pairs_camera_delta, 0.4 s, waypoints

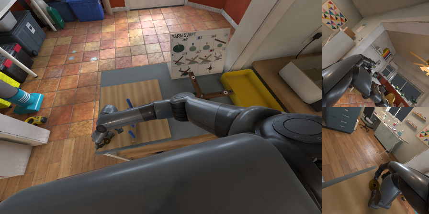R -315 198 676, -1 49 87, -75 57 -32, 18, tips 17 22 108, 26 69 109, 6 44 69, -13 40 61. L -537 -178 101, -10 -88 47, 97 3 25, 96, tips 17 13 122, 29 -106 123, 6 -107 125, -18 -107 121. Base. Head -13 62. Camera 697, 0 -48 -88

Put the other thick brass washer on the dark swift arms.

R: position x=+3 y=-23 z=-40 rotation rx=+0.1 ry=+0.1 rz=+0.2 grip=-15 thumb thumb_x=+0 thumb_y=+3 thumb_z=-1 index index_x=-1 index_y=-5 index_z=-2 middle middle_x=+0 middle_y=+0 middle_z=-3 ring ring_x=+0 ring_y=+1 ring_z=-2 | L: position x=+0 y=+0 z=+0 | base forward=+0 left=+0 turn_left=+0.0
